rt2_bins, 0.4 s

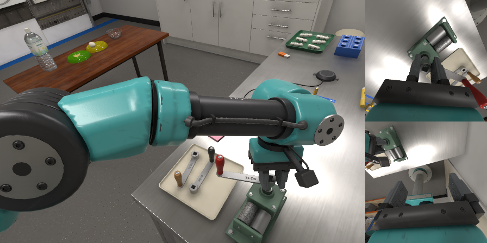R 649 -257 347, 0 0 -100, 0 -100 0, 94. L 725 -74 136, -19 -18 -97, -69 72 0, 25. Camera 431 -153 584, 47 57 -67, 69 -71 -12

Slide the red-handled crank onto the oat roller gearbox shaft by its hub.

0 128 128 128 128 128 128 0 128 127 120 129 128 128 252
